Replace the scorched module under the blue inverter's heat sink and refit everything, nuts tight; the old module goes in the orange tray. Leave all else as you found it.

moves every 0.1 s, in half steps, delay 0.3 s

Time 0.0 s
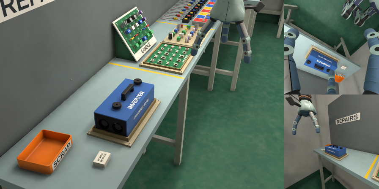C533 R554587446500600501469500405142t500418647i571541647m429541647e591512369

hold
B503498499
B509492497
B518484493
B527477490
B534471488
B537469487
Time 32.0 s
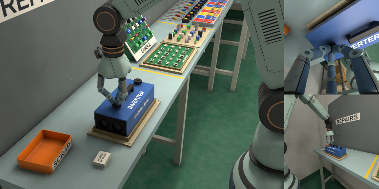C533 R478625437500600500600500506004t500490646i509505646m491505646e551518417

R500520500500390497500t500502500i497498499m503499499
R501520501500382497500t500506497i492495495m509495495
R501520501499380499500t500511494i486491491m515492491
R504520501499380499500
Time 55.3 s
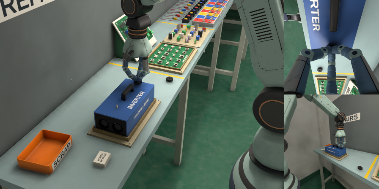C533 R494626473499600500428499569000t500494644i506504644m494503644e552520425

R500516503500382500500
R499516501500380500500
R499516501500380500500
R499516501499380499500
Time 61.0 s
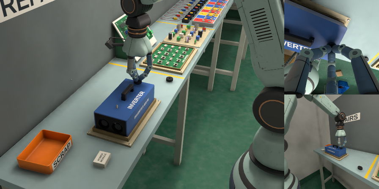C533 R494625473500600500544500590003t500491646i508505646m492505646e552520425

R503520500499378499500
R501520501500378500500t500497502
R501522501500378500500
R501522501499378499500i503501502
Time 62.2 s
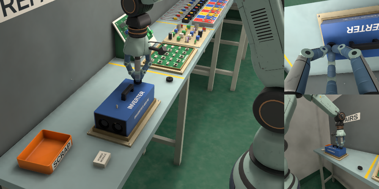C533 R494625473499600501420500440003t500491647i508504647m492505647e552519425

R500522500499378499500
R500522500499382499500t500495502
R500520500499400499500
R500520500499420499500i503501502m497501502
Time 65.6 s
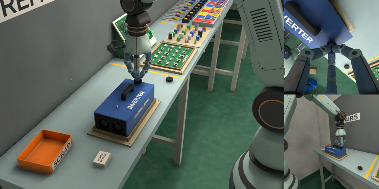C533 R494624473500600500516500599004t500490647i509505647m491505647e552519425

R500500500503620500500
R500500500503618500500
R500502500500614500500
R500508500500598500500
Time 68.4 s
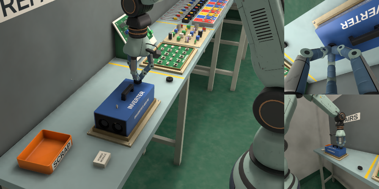C533 R495625473500600500405500470000t500493644i505503644m494503644e552520425

R497516500499380499500
R497516497500380500500
R498516496499382501500
R500516497497398500500
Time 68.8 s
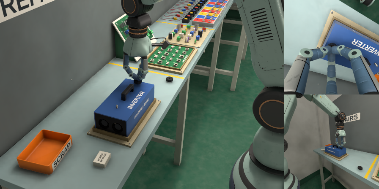C533 R494625474500600500463500407000t500493644i505503644m494503644e552520425

R500516497499422499500
R500516497499454499500
hold
hold
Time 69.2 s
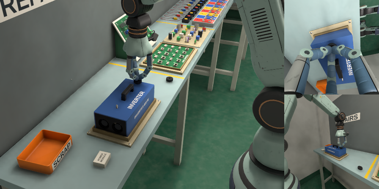C533 R494625474499600501544501410000t500493644i505503644m494503644e552520425

hold
R501502496t500508496i489494493m511494493
R501492496499502499500t500502500i496498498m504498498
R500488500499528499500t500496501i504502501m497503501
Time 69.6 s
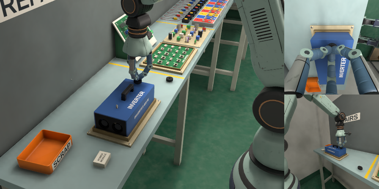C533 R494625474499600501560501420000t500493644i505503644m494503644e552520425

R500492500500558500500t500496502i503502502m497502502
R500498500500586500500t500501500i498499499m503499499
R500500500500606500500t500500501i501500501m499501501
R499500501501616499500t500503499i496498498m504498498
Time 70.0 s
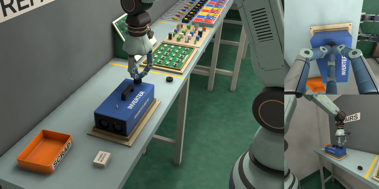C533 R494623473500600500547500412002t500491645i507504645m492504645e552519424

R500500500501618499500t500499501i501501501m499501501
R500500500500618500500t500504498i495497497m505497497
R500500500500618500500t500508496i490494494m511494494
R500500500500618500500t500499500i502501501m499501501
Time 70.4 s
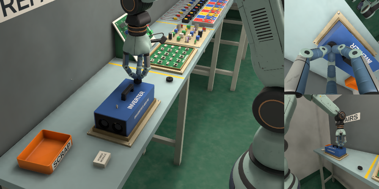C533 R494623473500600500470500405001t500491646i507504645m493504645e552519424

R500500500500620500500t500498501
R500500500500618500500i502502502
R500500500500618500500
R500500500501618499500
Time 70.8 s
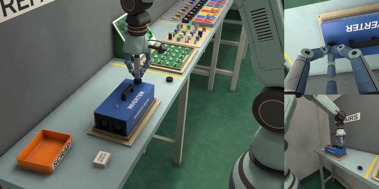C533 R494623473500600500407500463001t500491646i507504645m493504645e552519424

R500500500501618499500
R500500500500618500500
R500500500500616500500
R500500500500618500500
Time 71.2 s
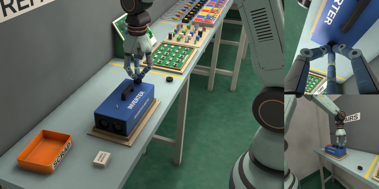C533 R494623473500600500413500549004t500490646i509505647m492505646e552519424

R500500500500618500500
R500500500500618500500
R500500500501618499500
R500502500501618499500
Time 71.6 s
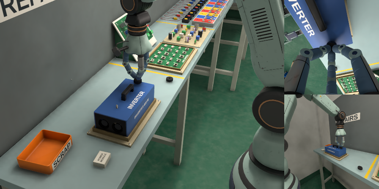C533 R494623473500600500483500599004t500490646i509505647m492505646e552519424

R500502500501618499500
R500500500500618500500
R500500500501618501500
R500500500503620500500
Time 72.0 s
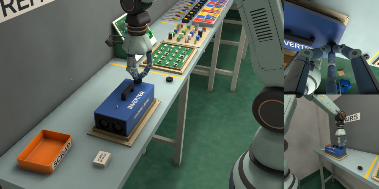C533 R494623473500600500566500575004t500490646i509505647m492505646e552519425

R500500500501614499500
R500508500500598500500
R500516500500572500500
R500516500500514500500
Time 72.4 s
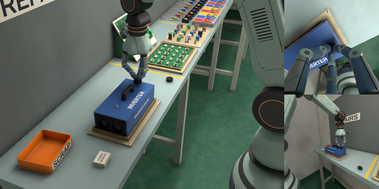C533 R494623473500600500600500497004t500490646i509505647m492505646e552519424

R500520500500454500500
R500520500499414499500
R501520499499390499500i502500501
R501520499499380499500t500502500i498498499m503499499
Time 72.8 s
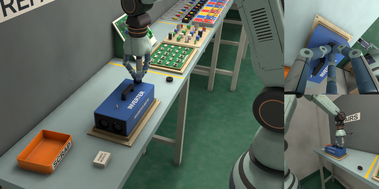C533 R494625473499600500594501466003t500490646i508505646m492505646e552520425

R501520499499378499500t500506498i492495496m508496496
R501520499499378499500t500510495i487492492m513493492
R503518500499380499500i488492492m512493492
R504518501500378497500i489493493m511494493
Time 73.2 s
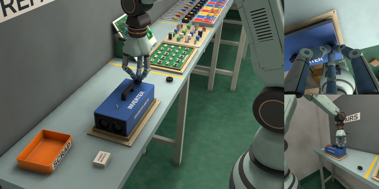C533 R494625473499600501590500543002t500491646i507505646m492505646e552519425

R506518503500378497500
R506518503500378497500t500509495i488493492m512494492
R504516504499378499500m513493492
R503516506499380499500
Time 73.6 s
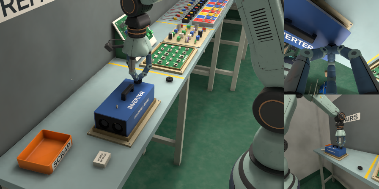C533 R494625473499600500523500597000t500492644i505503645m494503644e552520425

R503516506501380499500t500510496
R502516504501378499500i487493492
R500516506500378500500
R499516504500380500500
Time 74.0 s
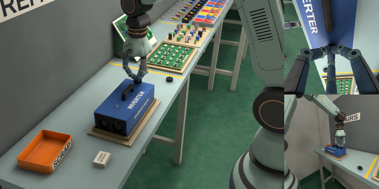C533 R494625473500600499439500580000t500492644i505503644m494502644e552520425

R499516504500378500500
R496518504500380500500t500509495i488493492m512494492
R496518504499380501500t500508496i489493493m511494493
R496516502499378501500
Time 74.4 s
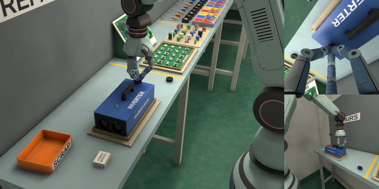C533 R495625473500600500400500503000t500493644i505503644m494503644e552520425

R496516502500378500500m512494493
R496516499500378500500t500509496i488493492m512493492
R496516499497380500500m513493492
R497516497497380500500
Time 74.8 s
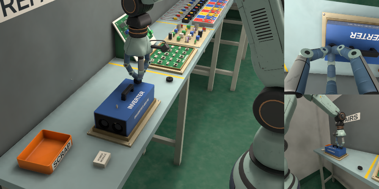C533 R495625473500600500435500424000t500493644i505503644m494503644e552520425

R497516497497382500500
R498516496497398500500
R498518496499422499500m512494492
R501518496499454499500
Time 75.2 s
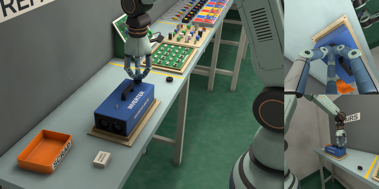C533 R494625474500600501517501402000t500493644i505503644m494503644e552520425

R501516496
hold
hold
R501504496t500507496i490494493m511495493
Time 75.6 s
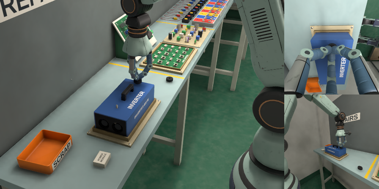C533 R494625474499600501560501420000t500493644i505503644m494503644e552520425

R501492496499502499500t500500499i498498498m503499498
R500490497499526499500t500485502i514508502m487508502
R500492500500556500500t500481502i518510502m483510502
R499496501500582500500m484510502
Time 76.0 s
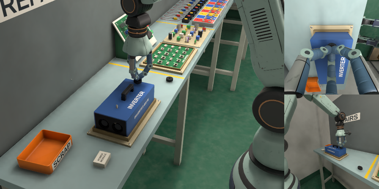C533 R494625473500600500560500420000t500492645i505503644m494503644e552520425

R500496500500602500500
R500498500500610500500
R500502500500612500500
R500502500500612500500
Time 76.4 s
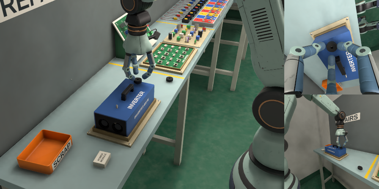C533 R494623473500600500516500401034t500474647i521512646m479512646e552519424

R500498500501614499500
R500500500501614499500
R500502500500614500500
R500500500500612500500
